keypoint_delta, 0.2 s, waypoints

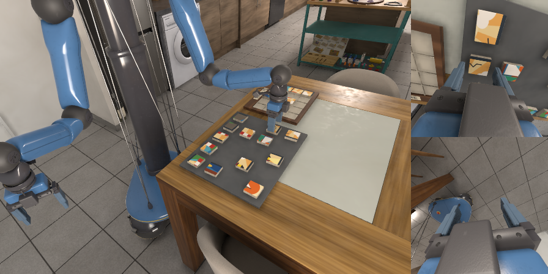R -522 597 421, 0 100 0, -87 0 -49, 94. L 244 645 836, 0 100 0, -57 0 -82, 66. Base. Camera 1452, -5 64 77, 100 8 0

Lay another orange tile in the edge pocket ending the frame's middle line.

R500500500 L500507501 B500500500
